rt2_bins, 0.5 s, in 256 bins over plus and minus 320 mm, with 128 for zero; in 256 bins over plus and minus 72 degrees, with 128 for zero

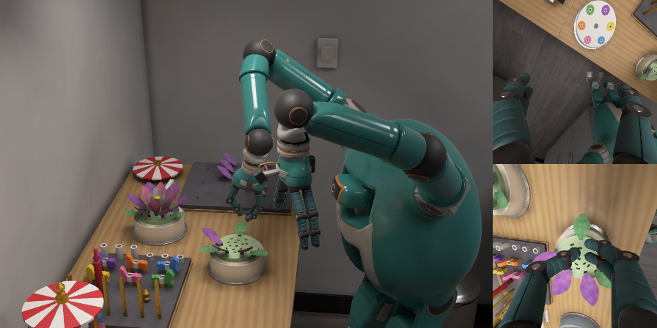R 402 -158 151, 17 -19 -97, -90 38 -23, 6, tips 0 0 141, 12 23 147, -12 23 147. L 489 375 440, 0 1 -100, 0 -100 -1, 126, tips 0 75 145, 12 -74 147, -12 -74 147. Base. Camera 983 1431 1148, -32 -84 -45, -93 36 -2

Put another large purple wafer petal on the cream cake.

0 119 82 126 133 158 216 243 128 128 128 128 128 128 128 128 128 128 128 128 128 128 128 0 128 128 128 128 128 128 128 128 128 128 128 128
